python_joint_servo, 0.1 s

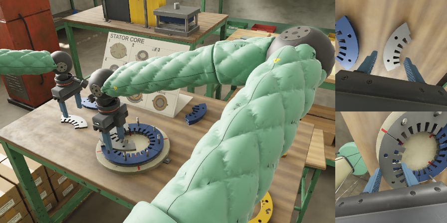R joints 106 17 -108 114 -82 72 8, 601 117 98, 0 -1 -100, 100 -8 0, 49. L joints 102 64 -112 106 91 -78 -52, 740 428 53, 0 0 -100, -100 6 0, 66. Torso joints 630. Base. Camera 50 -356 677, 74 38 -56, 43 -90 -3
right.servo_j([1.848, 0.289, -1.890, 1.986, -1.423, 1.255, 0.137])
right.gripper.move(0.049)
left.servo_j([1.783, 1.118, -1.956, 1.851, 1.597, -1.356, -0.913])
left.gripper.move(0.066)
torso.move(0.630)
base.move(0.000, 0.000, 0.000)

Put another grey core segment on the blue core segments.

right.servo_j([1.847, 0.289, -1.891, 1.988, -1.425, 1.254, 0.139])
right.gripper.move(0.039)
left.servo_j([1.780, 1.119, -1.956, 1.852, 1.595, -1.353, -0.921])
